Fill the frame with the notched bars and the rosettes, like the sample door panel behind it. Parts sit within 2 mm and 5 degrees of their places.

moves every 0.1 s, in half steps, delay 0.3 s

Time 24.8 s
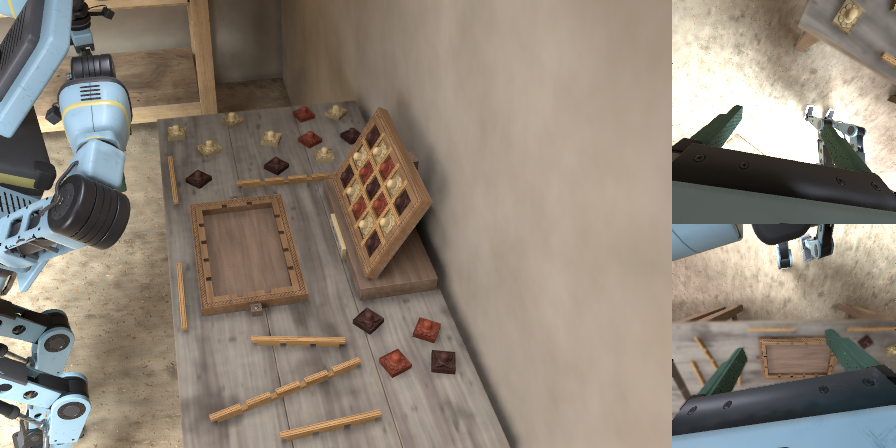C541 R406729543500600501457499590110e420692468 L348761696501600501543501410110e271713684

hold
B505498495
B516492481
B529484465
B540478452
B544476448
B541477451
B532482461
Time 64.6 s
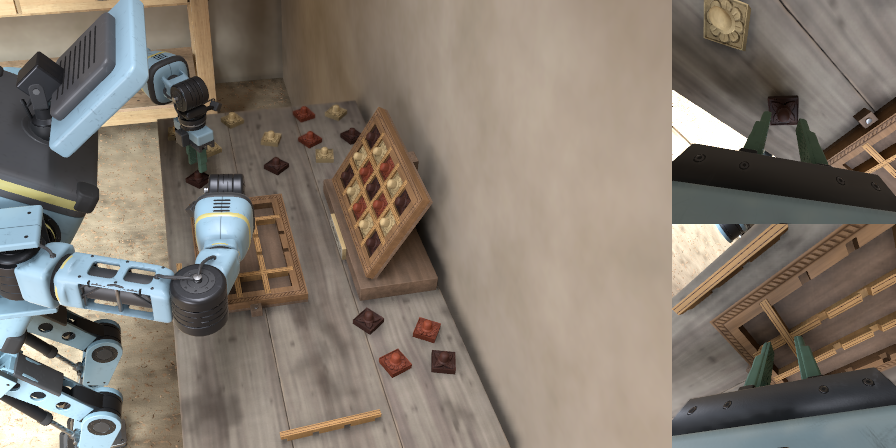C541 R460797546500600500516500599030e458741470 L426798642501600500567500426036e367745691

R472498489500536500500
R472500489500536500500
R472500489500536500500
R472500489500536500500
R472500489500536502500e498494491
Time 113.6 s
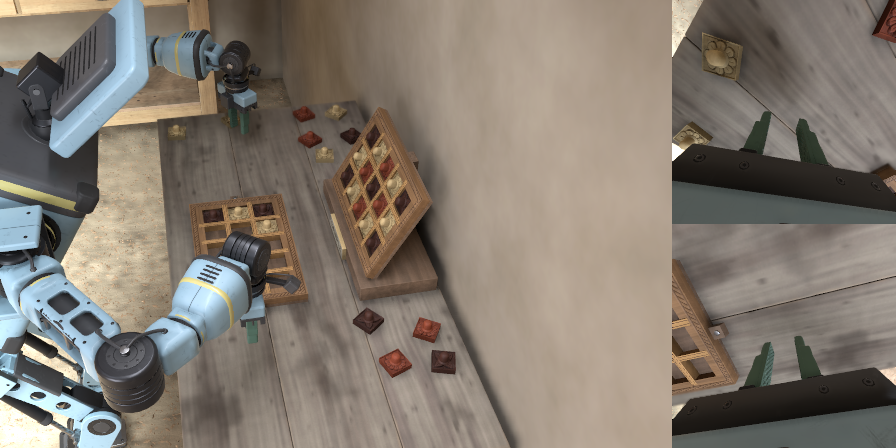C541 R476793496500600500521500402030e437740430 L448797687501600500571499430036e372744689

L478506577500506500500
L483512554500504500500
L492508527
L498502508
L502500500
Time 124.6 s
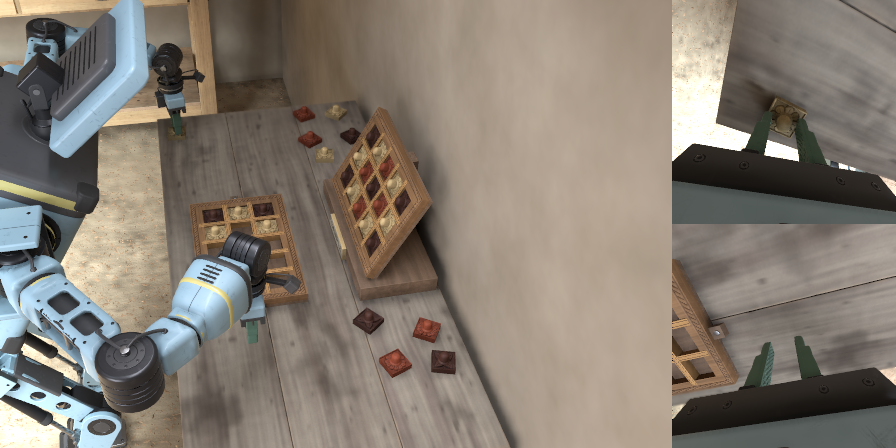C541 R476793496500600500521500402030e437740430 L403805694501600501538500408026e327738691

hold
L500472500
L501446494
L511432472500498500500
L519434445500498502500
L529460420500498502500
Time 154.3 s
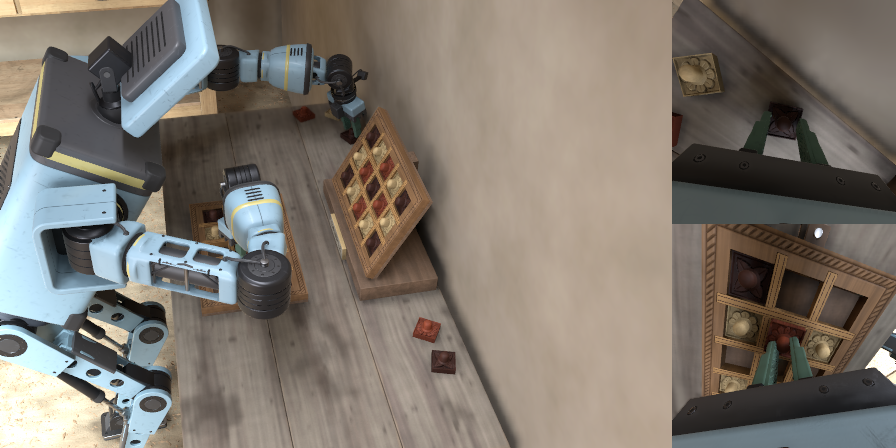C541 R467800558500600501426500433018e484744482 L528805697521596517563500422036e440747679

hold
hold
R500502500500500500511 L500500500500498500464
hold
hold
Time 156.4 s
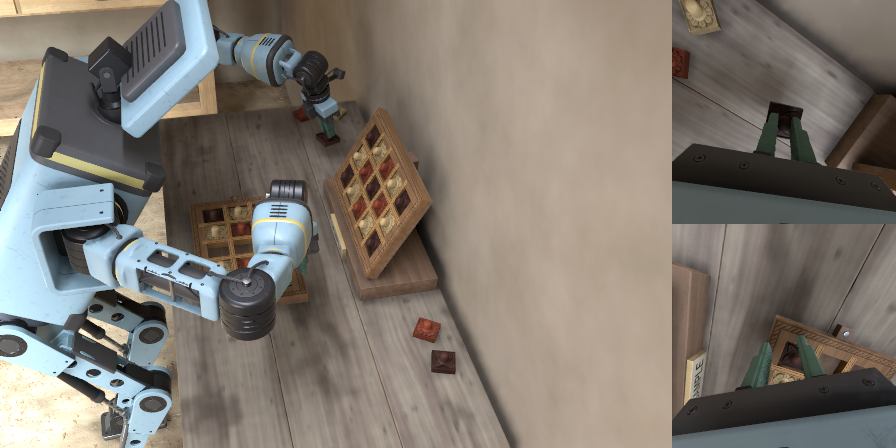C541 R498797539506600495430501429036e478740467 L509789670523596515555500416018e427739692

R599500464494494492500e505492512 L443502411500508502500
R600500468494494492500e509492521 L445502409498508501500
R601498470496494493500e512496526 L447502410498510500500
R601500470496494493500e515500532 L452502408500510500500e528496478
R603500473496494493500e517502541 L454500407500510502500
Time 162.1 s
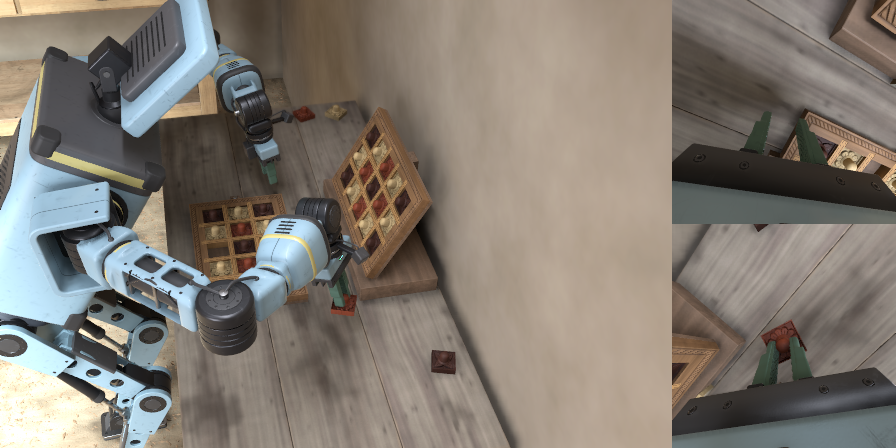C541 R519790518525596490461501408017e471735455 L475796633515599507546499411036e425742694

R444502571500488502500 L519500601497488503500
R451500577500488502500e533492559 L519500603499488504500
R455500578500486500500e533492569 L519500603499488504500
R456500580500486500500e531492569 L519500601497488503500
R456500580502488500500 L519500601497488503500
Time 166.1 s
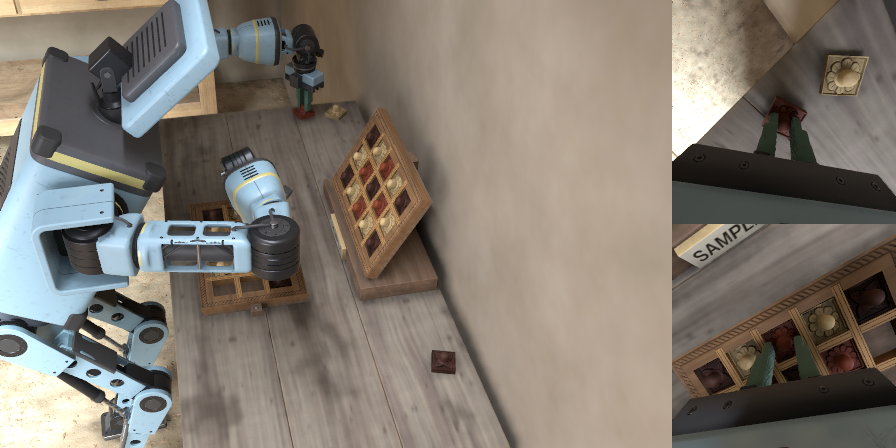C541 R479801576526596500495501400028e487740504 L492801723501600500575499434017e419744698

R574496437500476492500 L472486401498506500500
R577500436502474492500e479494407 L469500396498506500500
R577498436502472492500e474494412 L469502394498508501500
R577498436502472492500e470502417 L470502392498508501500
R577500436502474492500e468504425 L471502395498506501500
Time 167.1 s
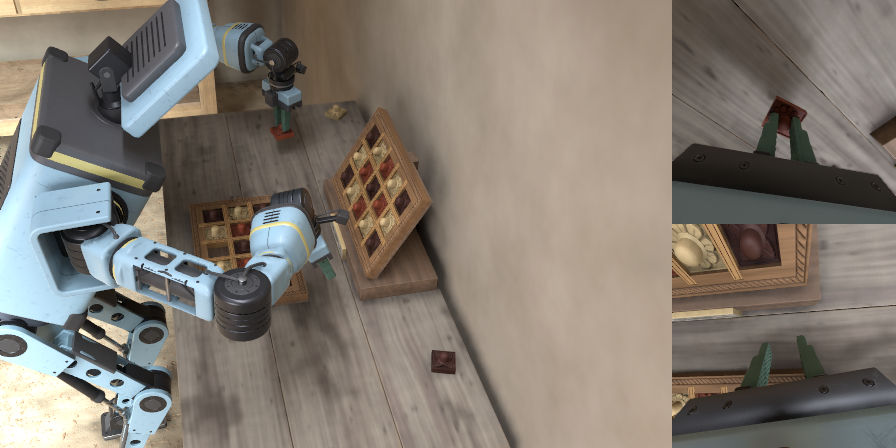C541 R516796544536592515537501407036e477737465 L478790675501600500567499426017e407740704

R575500433 L471500395498506501500
R575500433 L471500397500508500500e545494476
R575500433 L471500397500508500500
R575500433 L471500397498506500500
R577500434e508498510 L471500397498506501500
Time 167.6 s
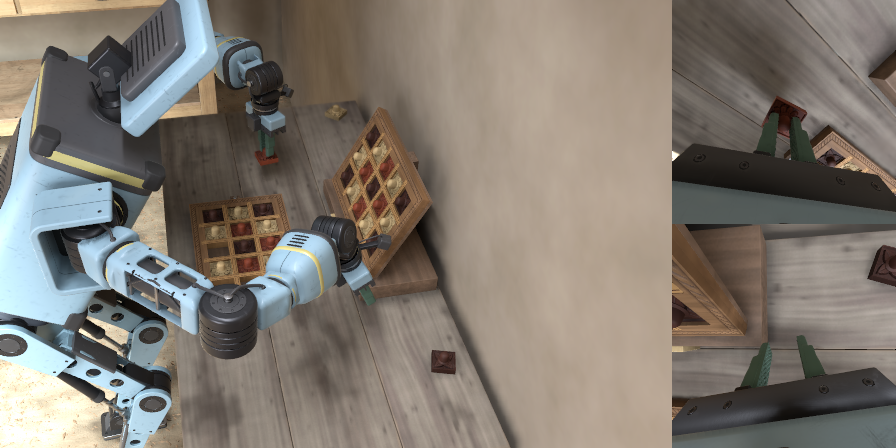C541 R537796525535592516540501408036e472739456 L470790646500600500562500422017e414740700

R577500434 L471500397500508502500
R575498433 L471500397500508500500e565492441
R575502433 L471500397498506500500
R574504437 L471498397498506500500
R559510448 L471500397500508500500
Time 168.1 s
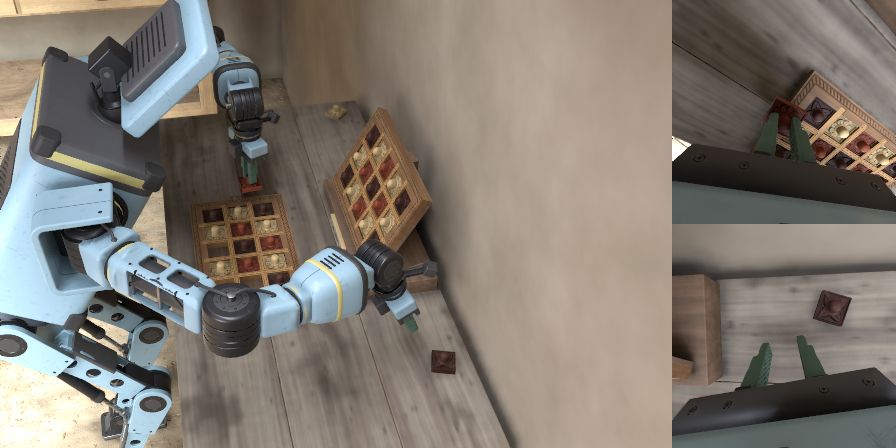C541 R558796506535592516540501408036e473739458 L462790617500600500557500418017e430739689

R542514463 L471500397500508500500
R523510481 L471500397500506500500
L472502399498506500500e543496405
R500500500 L474512412498506500500e532500415
R500500500500500500500 L478522429500506500500e523508429
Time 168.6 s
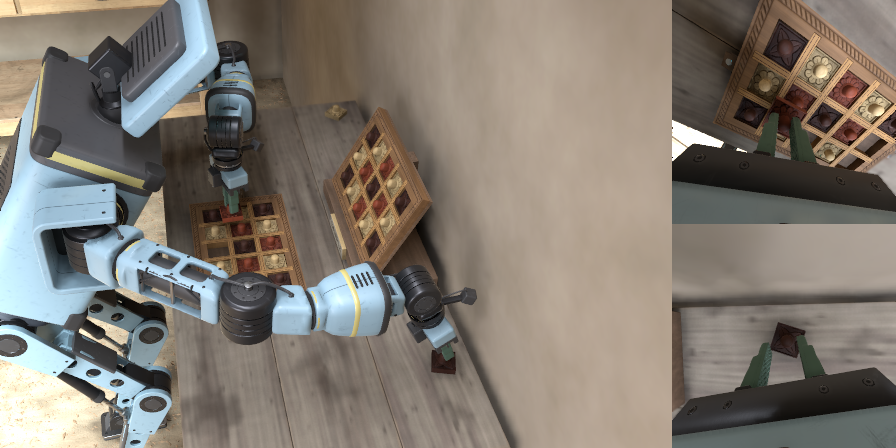C541 R573798492535592516540500408036e478743467 L454790588500600500551500414017e448738667

R500500500 L489526458
L497526487
L500518502
hold
hold
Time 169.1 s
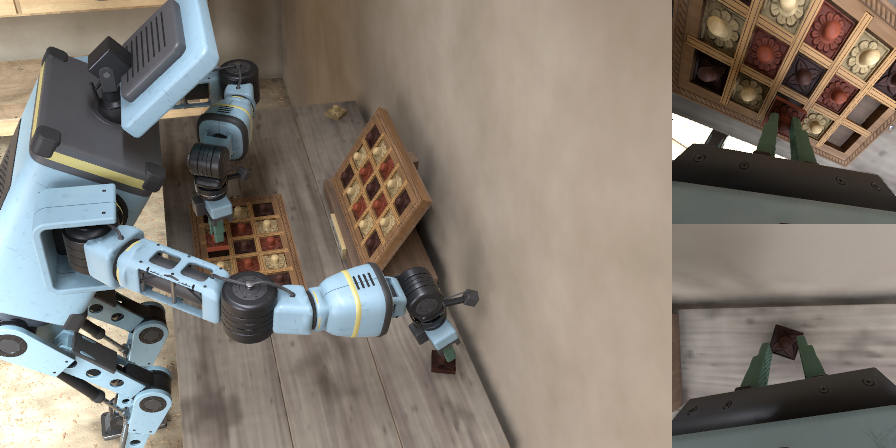C541 R574798492536592516540500408036e479743468 L449795569500600500547500412017e456739646

hold
R500512500 L502504499
R500524500 L502510499
R500530500 L502514500
R500528500 L500514500
R500518502 L500516500
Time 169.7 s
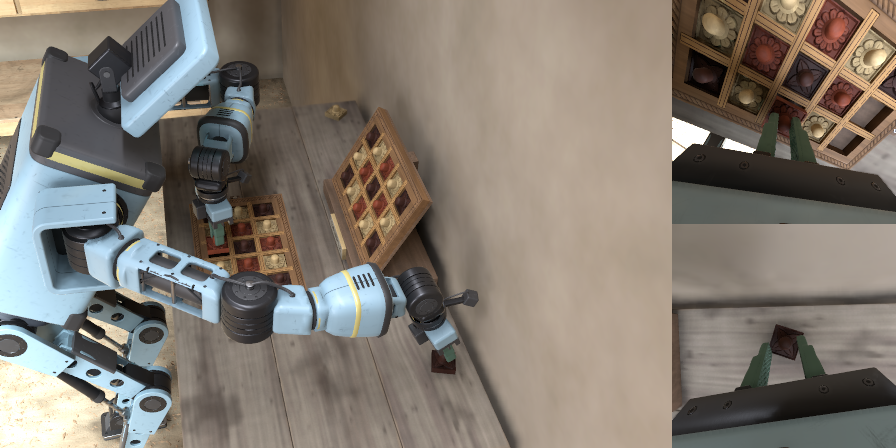C541 R573799492536592516540500408036e479743468 L449797569500600500547500412017e456741646

L500518500
L500518500
L500518500
hold
L500502500
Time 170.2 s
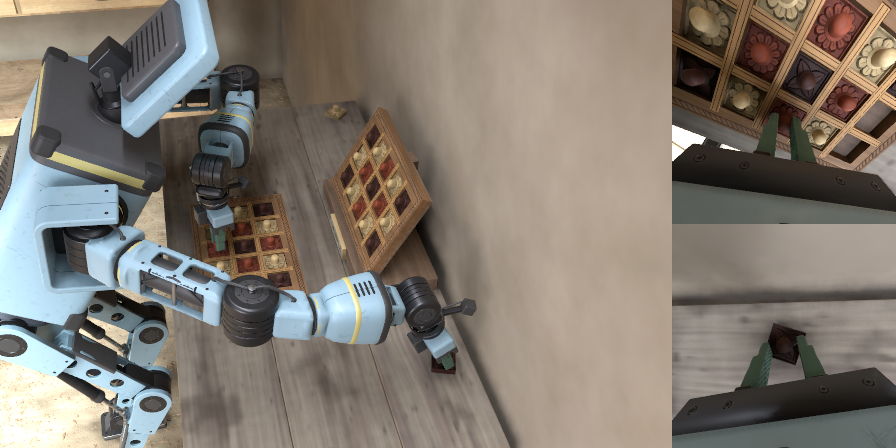C541 R573805492536592516540500408036e479746469 L449801569500600500547500412017e456743646

hold
hold
R500500500502500500464 L500502500498500500511
hold
L500500500500500500500
hold
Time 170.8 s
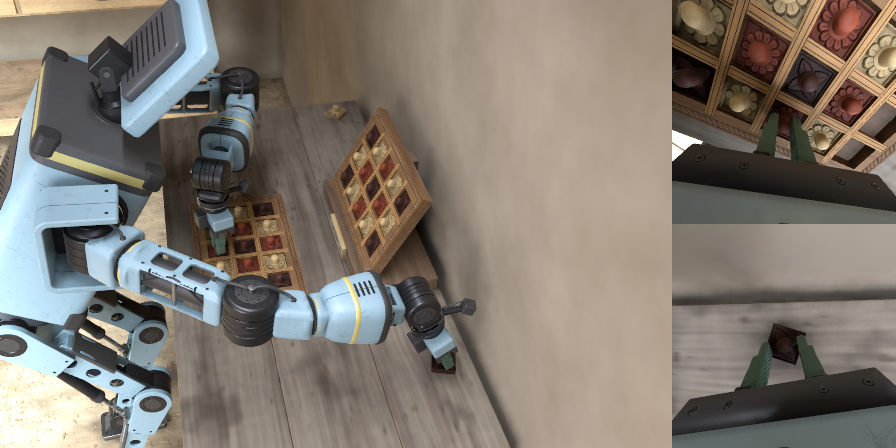C541 R573805492536592516540500408036e479746469 L449803569500600500547500412018e456745646

L500500500
hold
R500486500 L500492500
R500462500 L500474500
R489440504500492498500 L507466516500498498508
R469430511498482500500 L520470546503492497500
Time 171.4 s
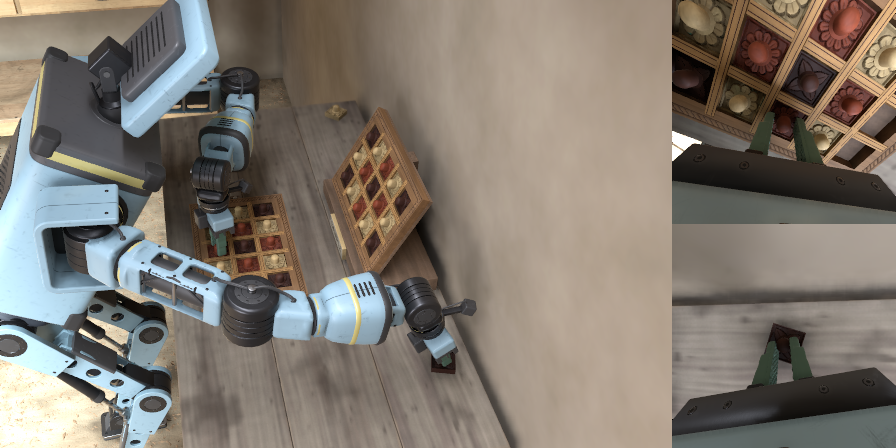C541 R573805492536592517540501408018e479746469 L449803569500600499547499412028e456745646

R448442521500474500500 L532480573503488497500
R432470529500468500500 L538492591503486495500
R423494531500464502500 L543500598503486495500
R420500533501462502500 L545500599505486495500
R420502535501462502500e466496459 L543500598505486495500e456488574
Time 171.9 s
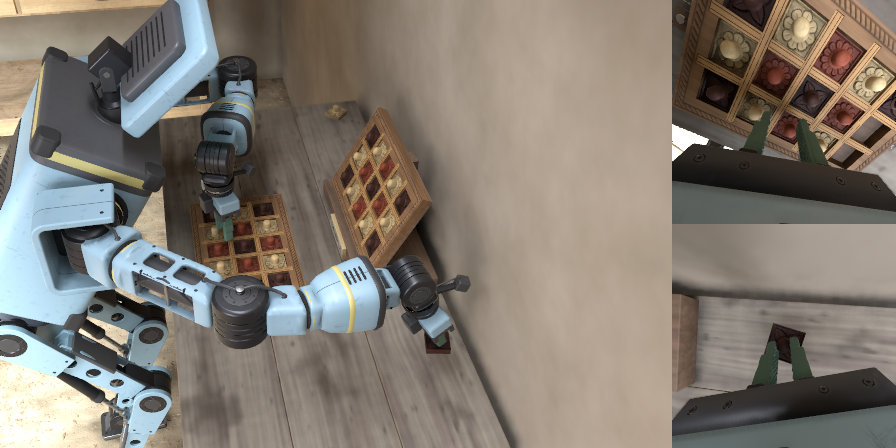C541 R567791495534592520551500414018e475740461 L453796578502600501552499415036e453740655

R418502532500462502500 L543500598506486493500
R418500532500464500500 L543500598506486493500
R418502532502464500500 L543500598505484495500
R420502533501462502500 L543500598505484495500
R420500533500462502500 L545500599506486493500
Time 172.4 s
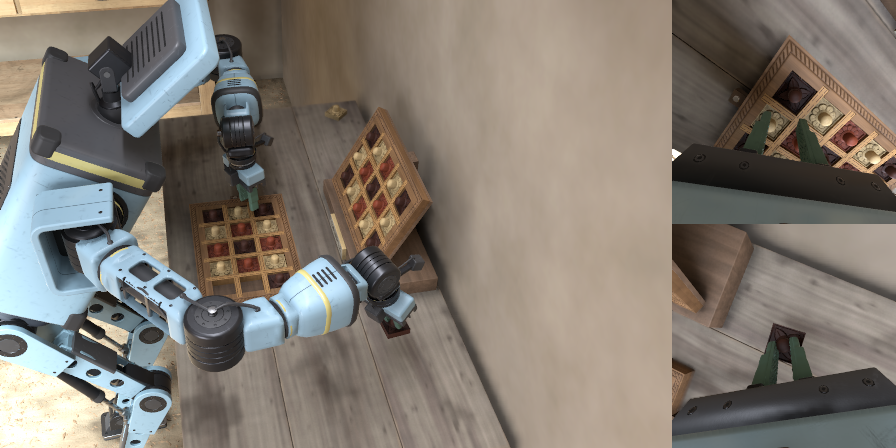C541 R546790504525592530577500436018e466739449 L465796606507600505563499422036e441738677

R418500532500464502500 L543500598505486495500
R418500532500464502500 L543500598507486496500e462494532
R419500530500464502500 L543500598507486496500e467492525
R421500529502464500500 L543500598505486495500e468494523
R421500529502462500500 L543500598505486495500
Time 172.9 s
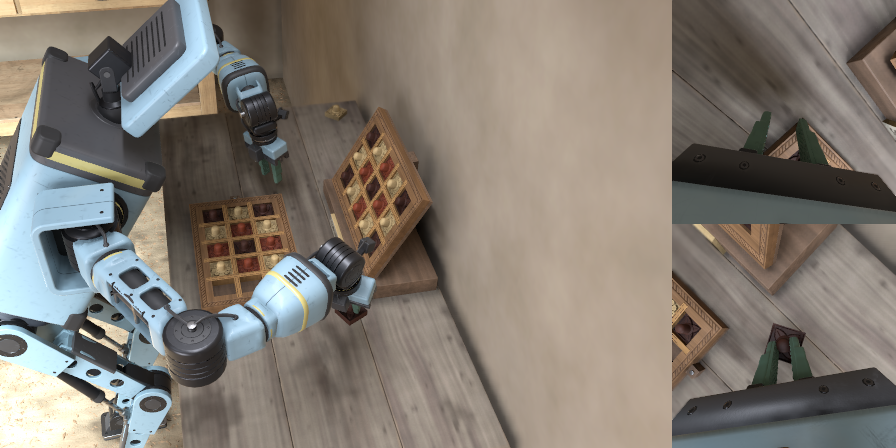C541 R523790513513592536594500466018e459740442 L477796634511599511573499432036e428739691

R419500530500462502500 L542500600508484494500
R419502528500464502500 L542500600507484496500
R421500529500464500500e500494500 L543498598507486496500
R421500529500464500500 L543498598507486496500
R421498529500464500500 L543500598507486496500
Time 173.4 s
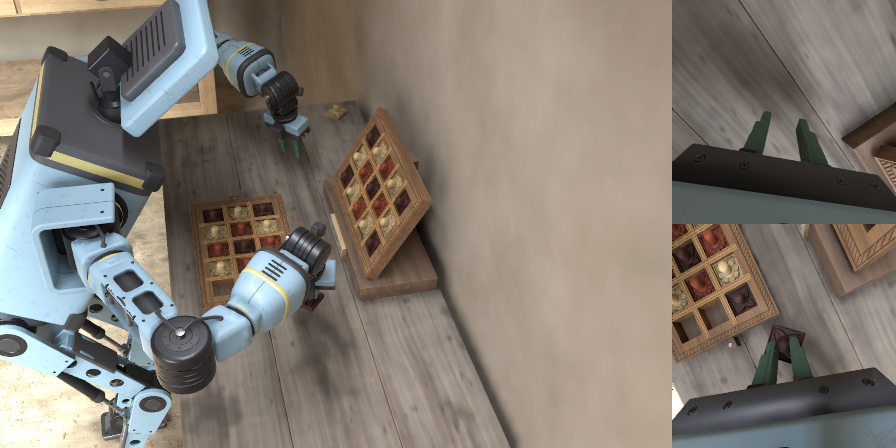C541 R501790522500592539600500501018e456740439 L488796661513597518582500443036e420738697

R421498529500464502500 L543498598507486496500e505492495
R421500529500464502500 L543500598507486496500
R421502529502464500500 L543498598507486496500
R420504526502464500500 L543502598509486496500
R429506522500466500500 L541498596509486496500
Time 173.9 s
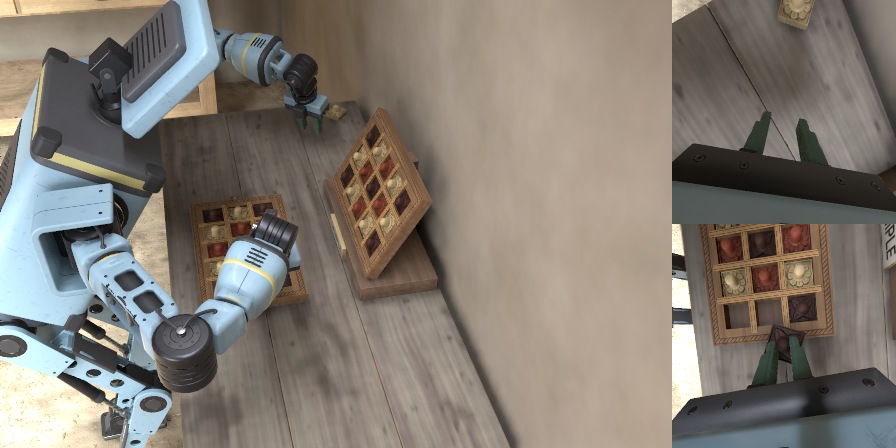C541 R479790530487592536594500535018e457739440 L500796689513596526589500455036e419738697

R444514520500472502500 L539500589507486497500
R458520515500478502500 L536504582507488497500
R478524507 L531510567507490497500
R493524503 L524512547505492497500
R500514500 L513508522
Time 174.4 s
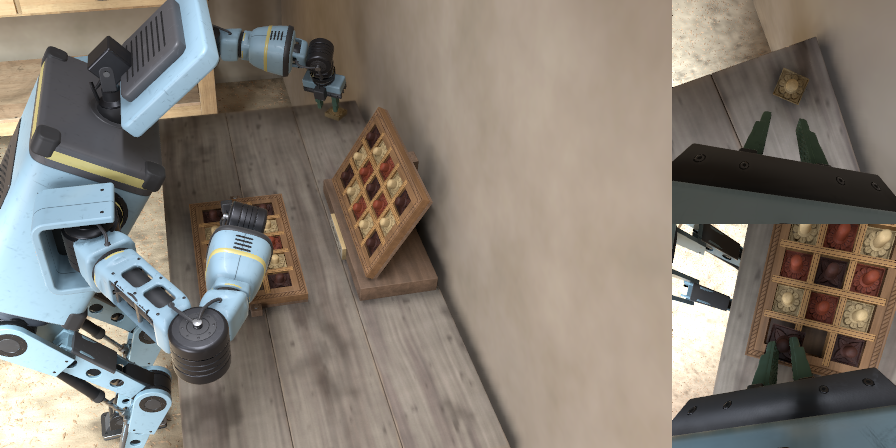C541 R459792537476592530578500563018e462741445 L510796716511593534595500468036e428739691

hold
hold
hold
hold
hold
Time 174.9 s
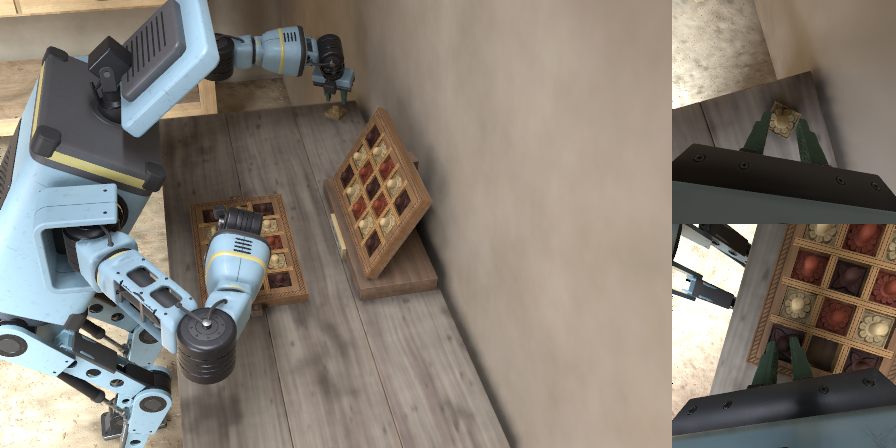C541 R457796538474592529574500567018e464743446 L515798727511592537596499473036e436742683

L500500498
hold
hold
R500508500 L500512500
R500514502 L500524500
R500514502 L500530500
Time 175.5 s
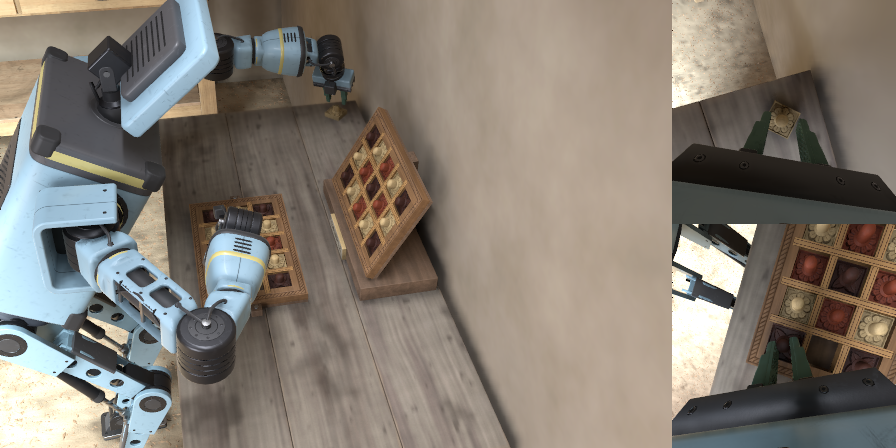C541 R457796538475592529575500567018e464743446 L515798727511592537596499473036e436742683

R500512500 L500528500
R500516500 L500518500
R500518500
R500520500
R500518500
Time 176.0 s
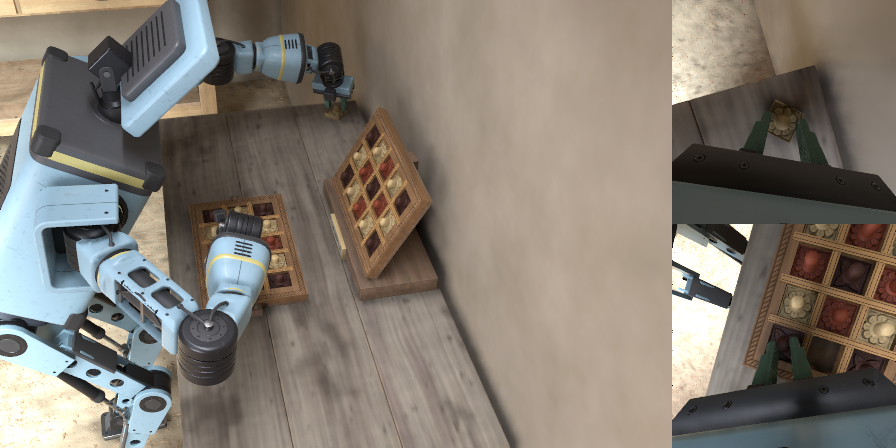C541 R457799539475592529575500567018e464744447 L515804727511592537596499473036e437745683

R500510500
Re500496498
hold
hold
R500502500500500500510 L500500500500500500464
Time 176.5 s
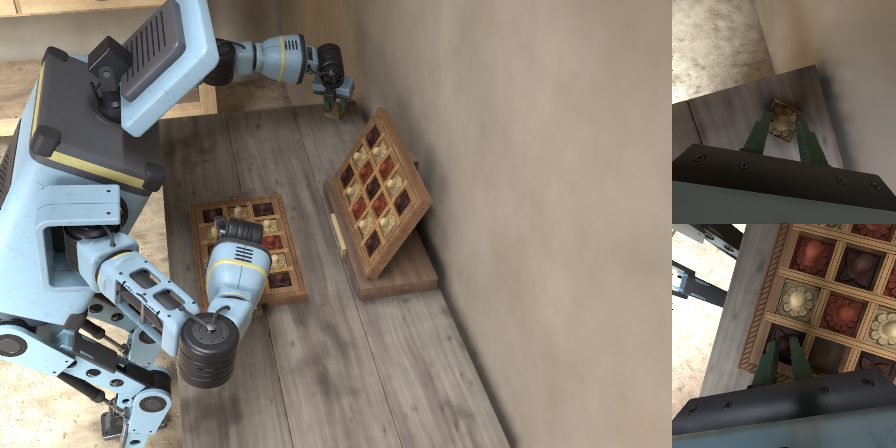C541 R457803539474592529575500567018e464746447 L515805727511592537596499473036e437745683

R500502500500500500508
hold
hold
R500496500 L500496500
R500480500 L500474500
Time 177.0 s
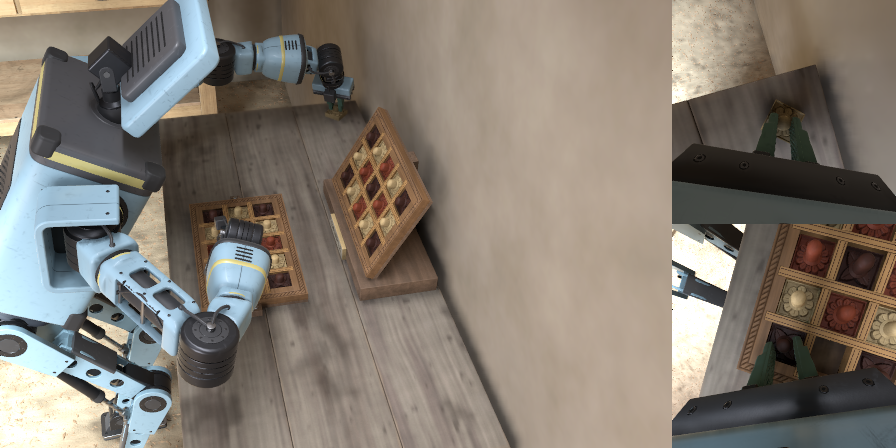C541 R457804538474592529575500567026e464746447 L515805727511592537596499473018e437745683

R503464497500500498500 L499448496500502500500
R518466477495500495500 L491436477500510502500
R535474457490500491500 L483436457500520502500
R547482441486500489500 L478456437500526500500
R555490431485500486500e469482474 L474484420500530500500
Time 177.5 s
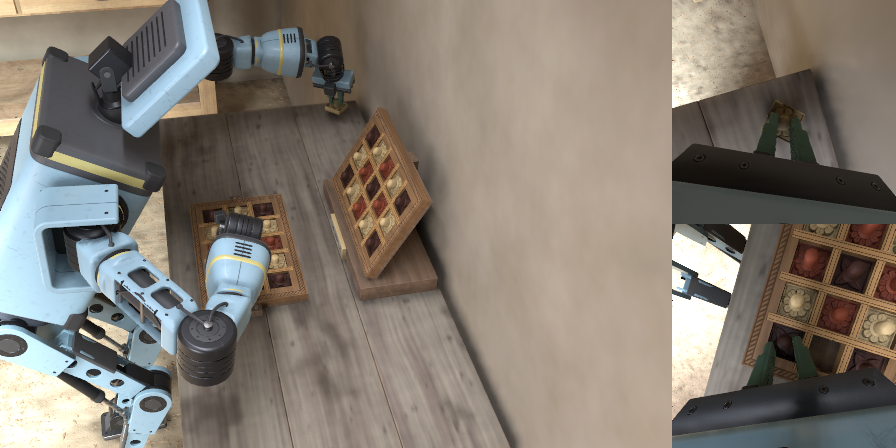C541 R457798538476593528575499567026e463744446 L515797726511592537596499472017e436742684

R563494424483500486500 L470500409500534502500
R566494419483500486500 L467502404498536501500
R569494416481500483500 L466502401498538501500
R569492416481500483500 L466500400498538500500
R561494426483500486500 L466502400498538500500e474492514
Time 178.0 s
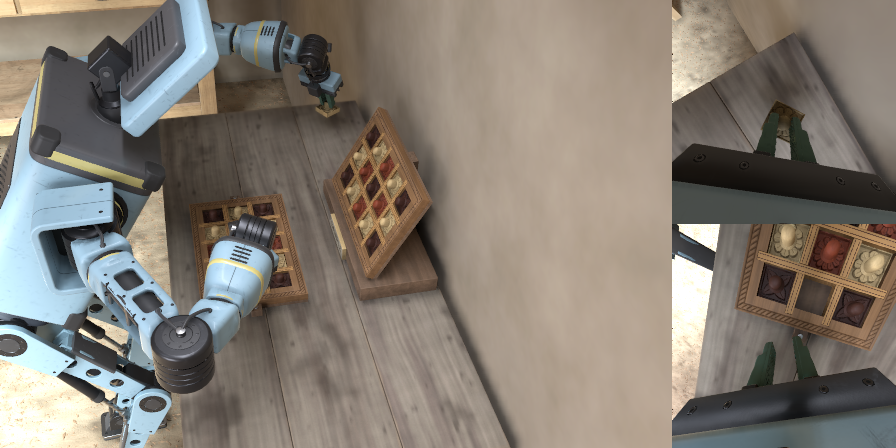C541 R472795519487598515575500567026e456740439 L508789706521592533584500446017e422736696

R549496442486500489500 L466502400500538502500
R532496462492500492500 L466502400500538502500
R514498485 L466500400498538500500
L466502400498538500500
L466502400500538502500
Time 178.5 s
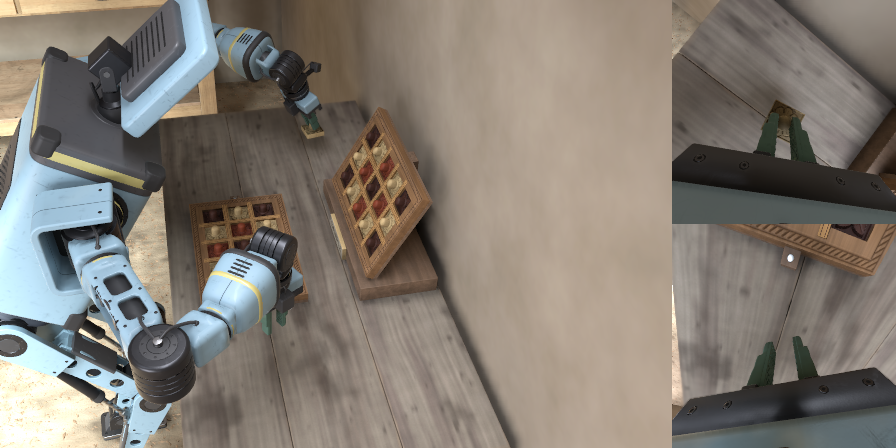C541 R488793500499600501575500566026e448739434 L499789678531592524560500420017e414735700

L467502398500538502500
L469500398500538502500e521494489
R500500500 L470500399498538500500e529490480
L472500399498536500500
L475500397500536500500
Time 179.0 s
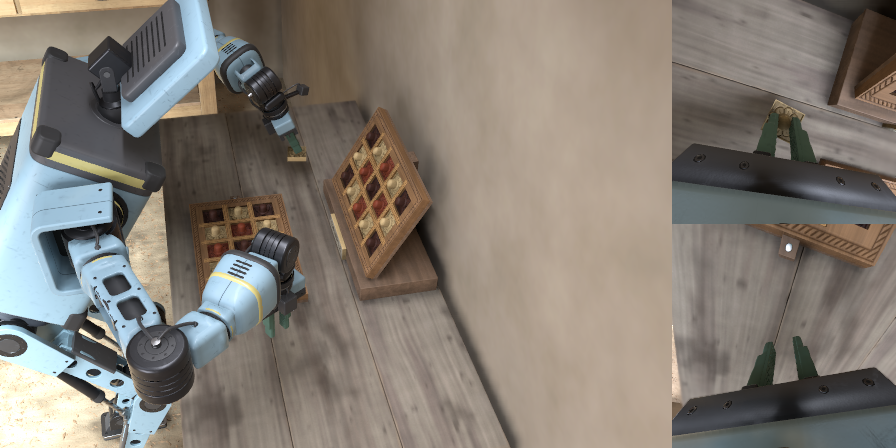C541 R488793499500600500575500567026e448739434 L490789650538592511528500404017e415736700

L477500396500538502500
L479500396500538502500
L481500397498538500500
L484500395498538500500e550492452
L484500395500536500500
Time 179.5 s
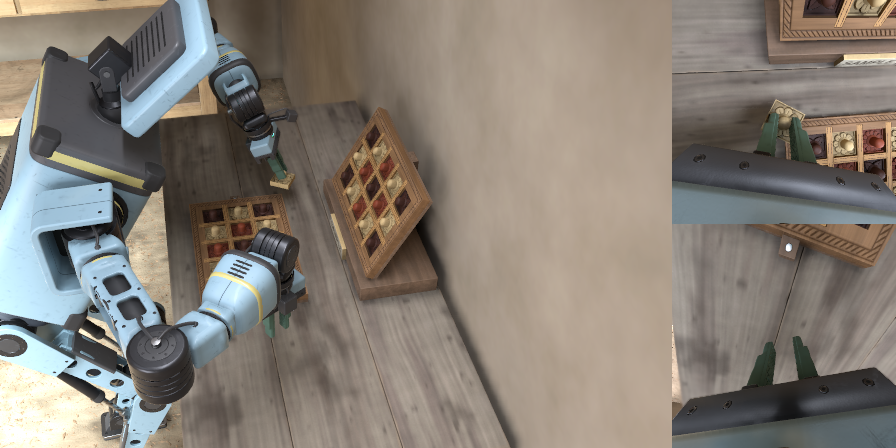C541 R488793499500600500575500567026e448739434 L483789622539592497492500400017e426734693

L486500396500536500500
L486502396498538500500
L486500396498538500500
L485498396500538500500
L486498394500538500500
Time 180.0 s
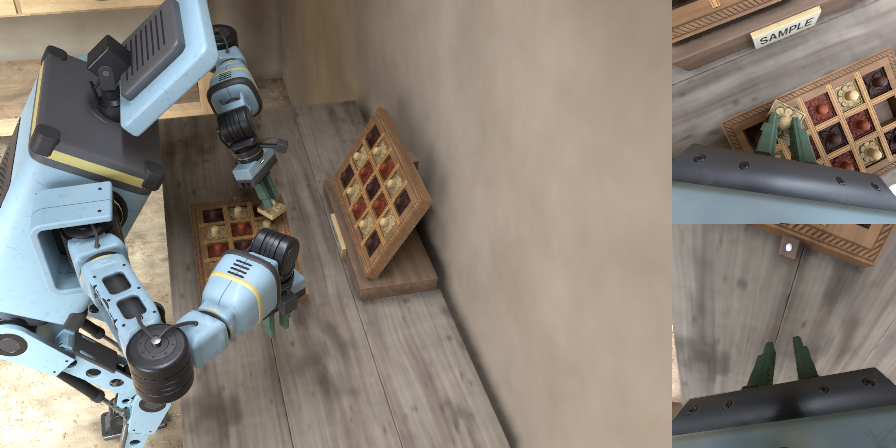C541 R488793499500600500575500567026e448739434 L479789593535592484458500409017e440733678

L486500396498536500500e535498420
L485502398498536500500
L485500398500538500500
L486506404500536500500
L489516417498530500500
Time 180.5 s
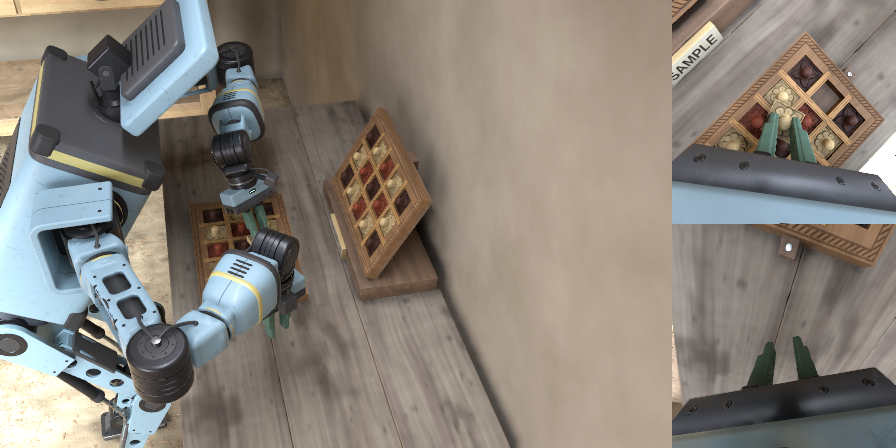C541 R488793499500600500575500567026e448739434 L475789564527592472428500430017e452734657

L492524445498522500500
L497528477
L499522496
L500510502
hold
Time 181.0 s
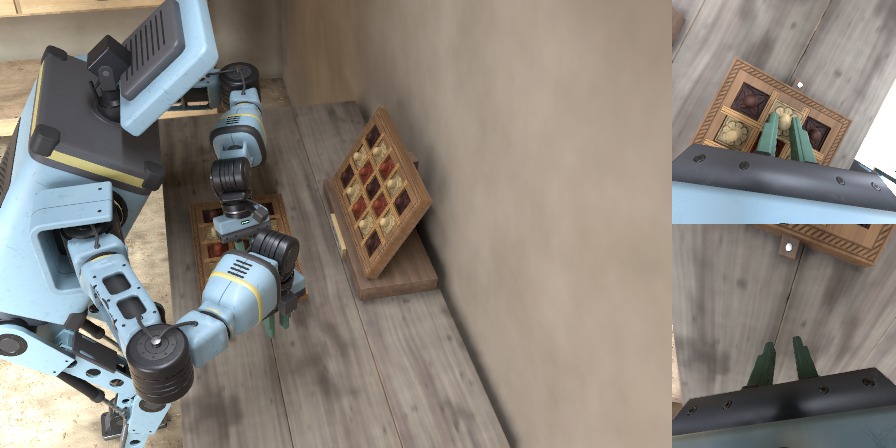C541 R488793499500600500575500567026e448739434 L472793542518592465412500453017e457737638

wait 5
L500498502
hold
L500500500
hold
hold
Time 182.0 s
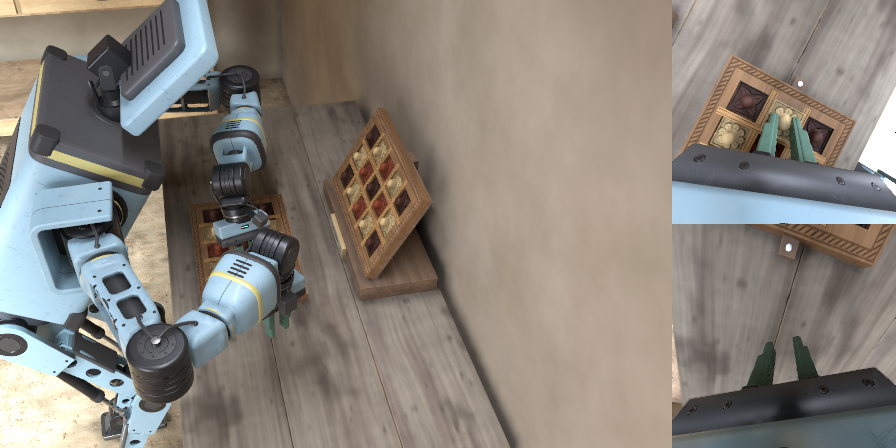C541 R488793499500600500575500567026e448739434 L471796543519592465412500452017e457739638

L500504498
L501510496
L500512498
L500514500
L500516500
L500518500
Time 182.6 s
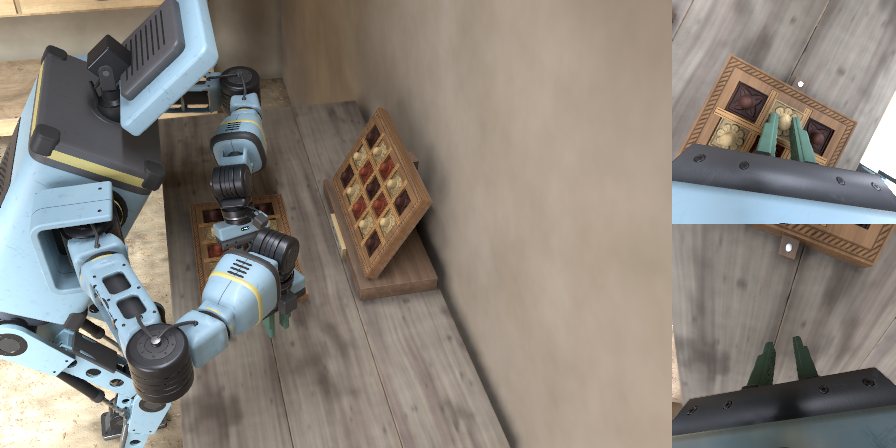C541 R488793499500600500575500567026e448739434 L472797542519592465412500452017e457740638

L500518500
L500518500
hold
hold
L500502500500500500510
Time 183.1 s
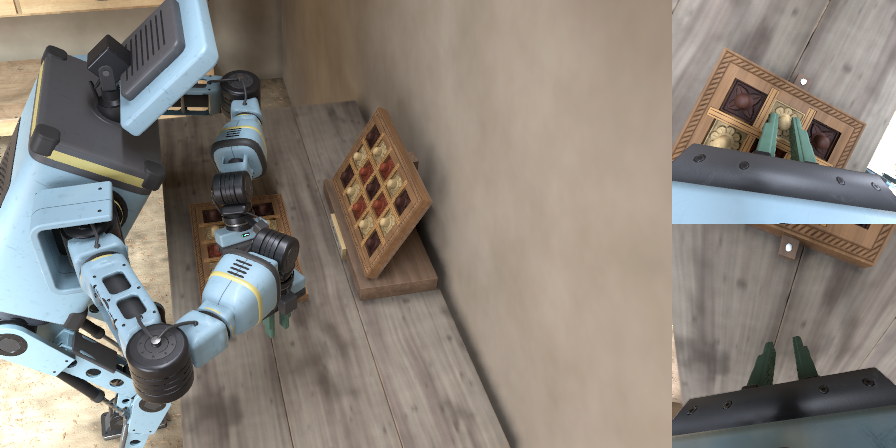C541 R488793499500600500575500567026e448739434 L472802542519592465412500452017e457742637

L500502500500500500508
hold
L500500500
L500498500
L500482500
L499466506500498500500
L495466530503490503500
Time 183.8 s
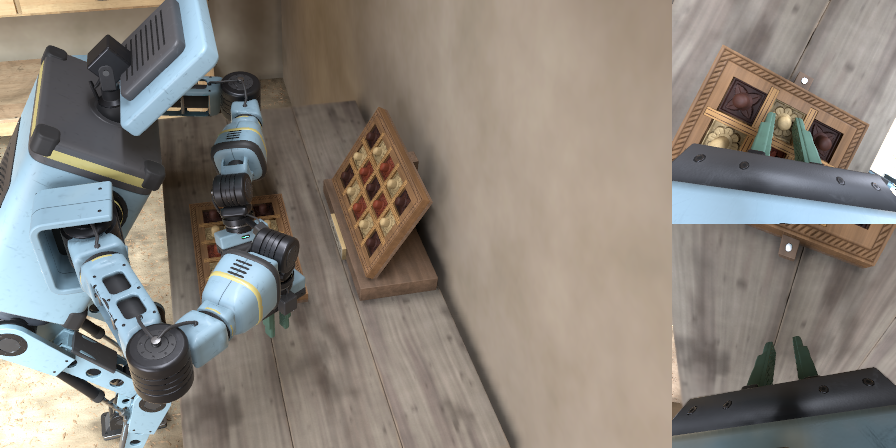C541 R488793499500600500575500567026e448739434 L472803542519592465412500452025e457743637

L493474556507480504500
L490486578507472504500
L489494592507468506500
L485498597508468508500
L485498597508468508500e477480562
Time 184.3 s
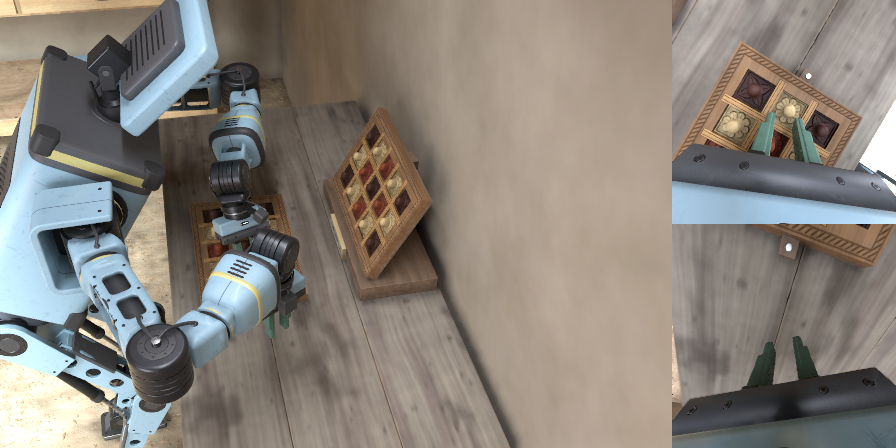C541 R488793499500600500575500567026e448739434 L471796548520593469416500446025e457738642

L486498595508466508500
L484498595508466508500
L484498595506468508500
L486498595506468510500
L484498595506468510500
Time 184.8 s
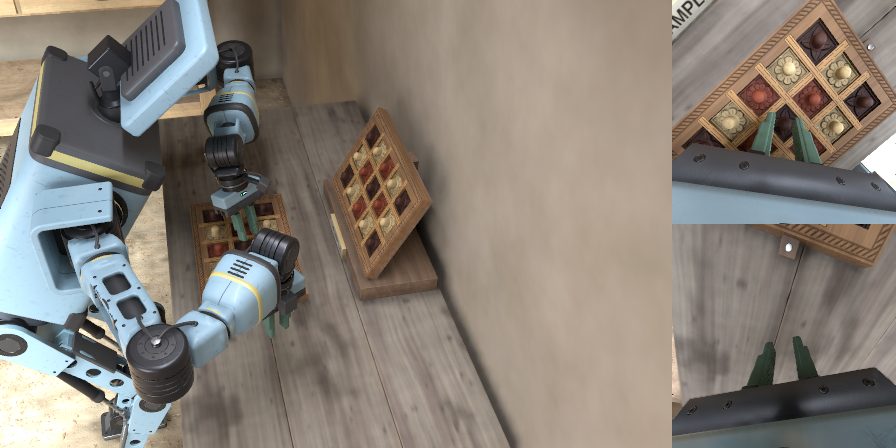C541 R488793499500600500575500567026e448739434 L467795575522596482437500422025e451734661

L484498595506466510500
L484498595504466511500e444490565
L482498592504468511500
L482498592504468511500
L484498593504468511500
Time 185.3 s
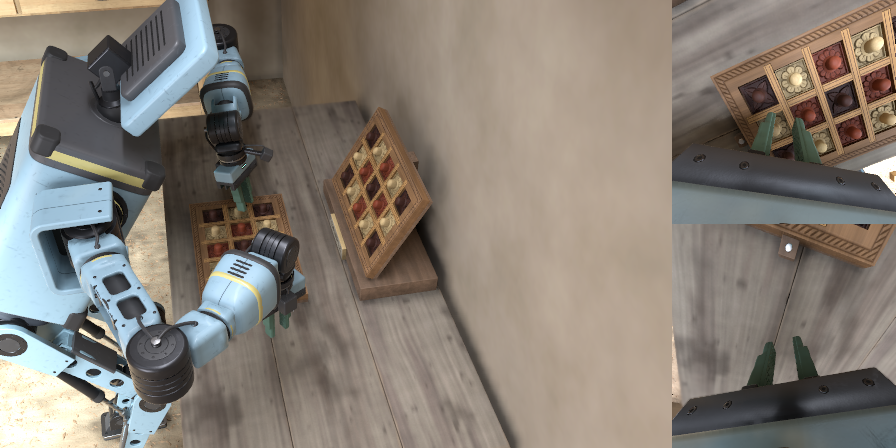C541 R488793499500600500575500567026e448739434 L462794601517598493465500406025e439733680

L484496593502468509500
L482498592502468509500
L482498592502466511500
L483498589500468510500
L487498573500474508500
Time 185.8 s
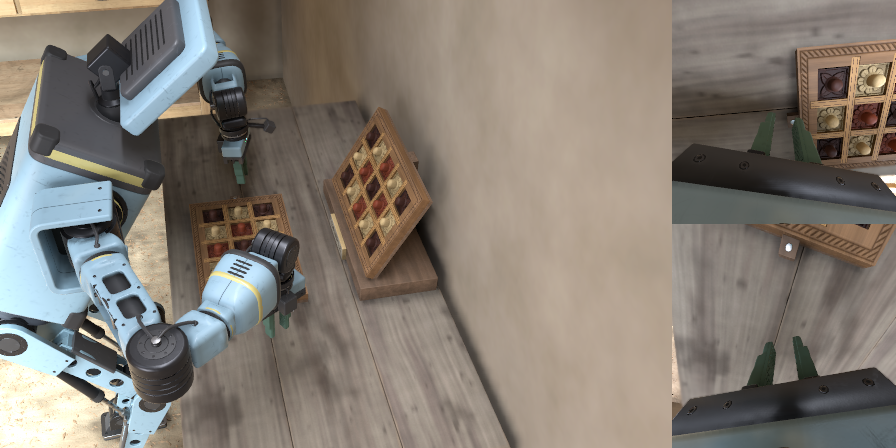C541 R488793499500600500575500567026e448739434 L457793627509600499495500400025e420733697

L490498553501482506500
L496500528499490504500
L500500508500496502500
L500500500
hold
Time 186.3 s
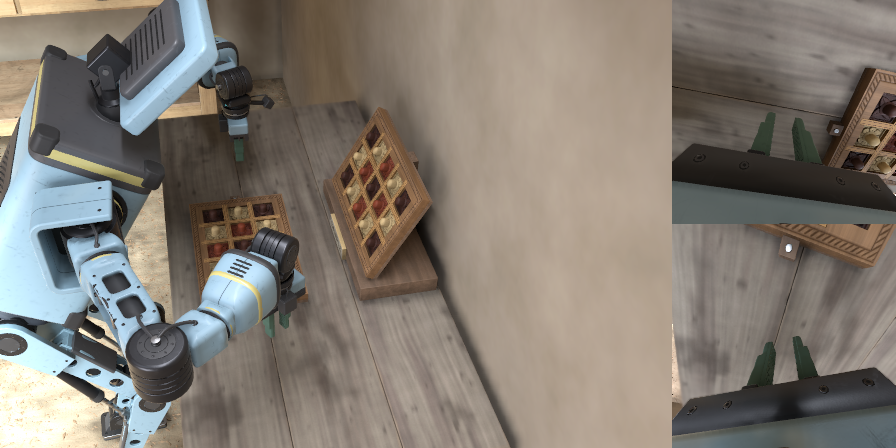C541 R488793499500600500575500567026e448739434 L453793649501600500521500402025e402735706

hold
hold
hold
hold
hold
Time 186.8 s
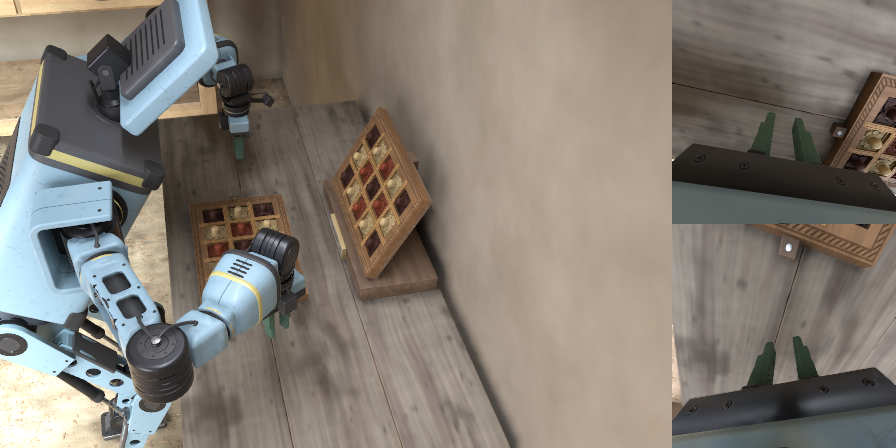C541 R488793499500600500575500567026e448739434 L453793650500600500523500403025e401735706

hold
hold
hold
hold
hold
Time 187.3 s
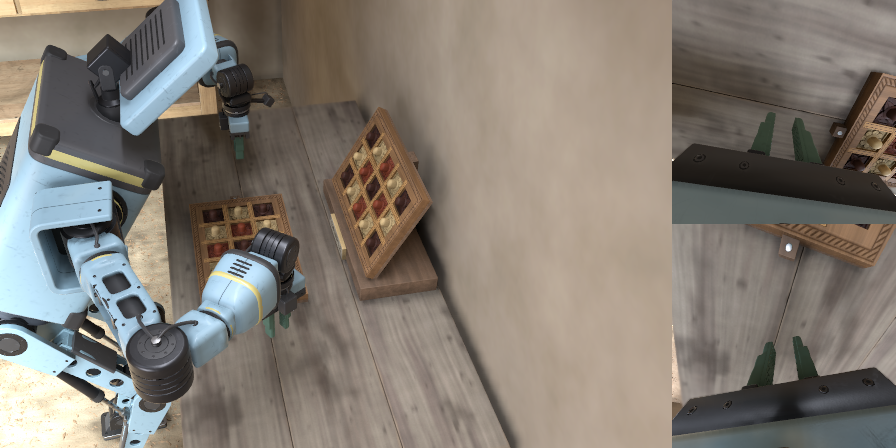C541 R488793499500600500575500567026e448739434 L453793650500600500523500403025e401735706

done
